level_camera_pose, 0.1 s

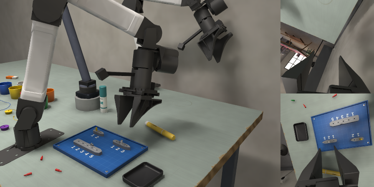R -39 286 610, -11 94 -31, -78 11 62, 40. L 277 192 965, 37 73 -58, 63 26 73, 75. Camera 361, 0 32 95, 100 0 0
R490572403489594469422511562040 L569548491537573442563526573075

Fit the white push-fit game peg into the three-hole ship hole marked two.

R491564403499595469424520562040
